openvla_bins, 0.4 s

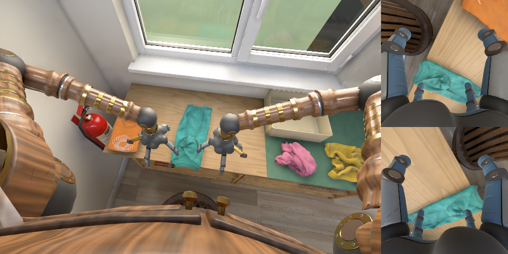R 151 123 893, 0 47 88, -100 1 -1, 195, tips 0 -110 179, 109 0 179, 0 109 179, -110 0 179. L -170 98 905, 0 47 88, -91 -36 19, 195, tips 0 109 179, 110 0 179, 0 -109 179, -109 0 179. Base. Camera 1793, 0 -47 -88

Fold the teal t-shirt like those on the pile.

128 128 127 128 127 125 221 128 138 128 115 128 128 128 116 128 141 128 128 128 128 128 128 130 131 221 128 118 127 116 128 127 128 140 128 141 128 128 128 128 128
